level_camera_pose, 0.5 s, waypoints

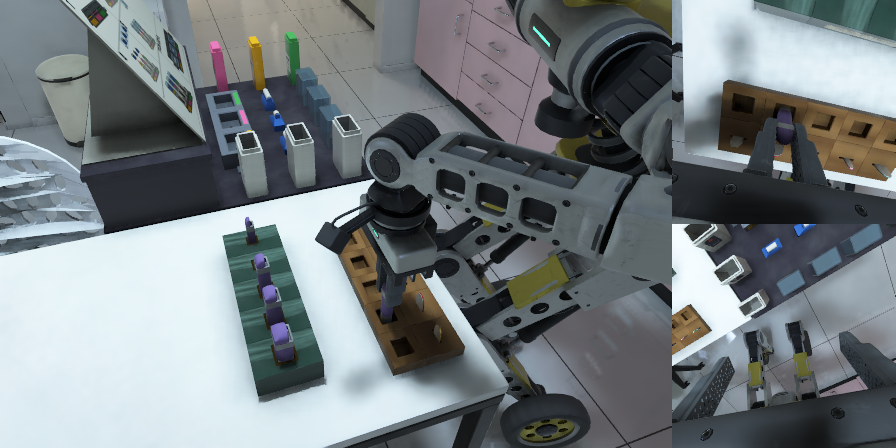R 35 210 843, 0 100 0, -2 0 100, 110. L 64 471 401, 0 100 0, -32 0 95, 17. Base. Camera 541, -1 67 75, 100 1 0
R509552461500600500498500600110 L516618350500600500468500595017 B500500500

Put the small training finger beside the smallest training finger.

L509608353500600500469500595000
